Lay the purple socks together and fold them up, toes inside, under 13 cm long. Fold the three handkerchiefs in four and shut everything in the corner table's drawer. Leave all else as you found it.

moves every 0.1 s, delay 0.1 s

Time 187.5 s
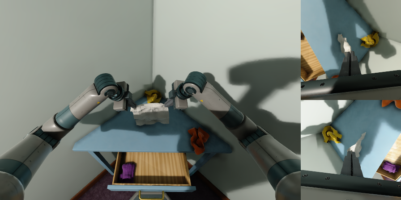C548 R524639368473590535499537407002e605621307 L479639369528589536501463593002e395620311 E500549

Re509492502
R502496499501501500500 L502496501
hold
hold
hold
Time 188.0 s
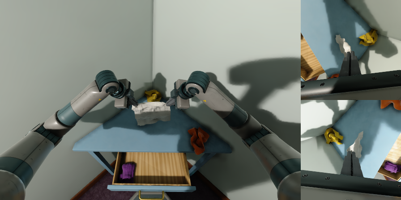C548 R525638368474589537497538407002e607619307 L481638370529589535503462593002e396619312 E500549

hold
hold
L499499499
hold
hold
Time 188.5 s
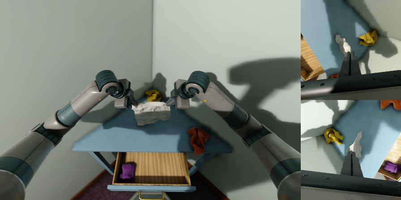C548 R525638368474589537497538407002e607619307 L480638370529589535503462593002e396619312 E500549

hold
hold
hold
hold
hold
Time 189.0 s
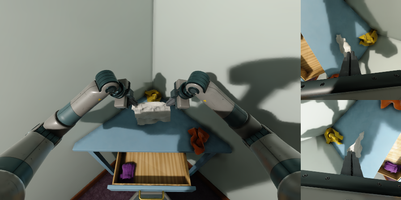C548 R525638368474589537497538407002e607619307 L480638370529589535503462593002e395619312 E500549

hold
hold
hold
hold
R500500503 L499498503
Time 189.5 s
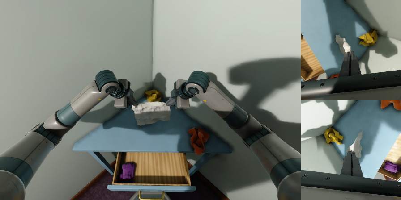C548 R525638368474589537497538407002e607619307 L480638370529589535503462593002e395619312 E500549

R499501509 L498496509
R497503518 L496493517
R496505525 L495491524
R495507529 L493489529
R495508530 L493488531
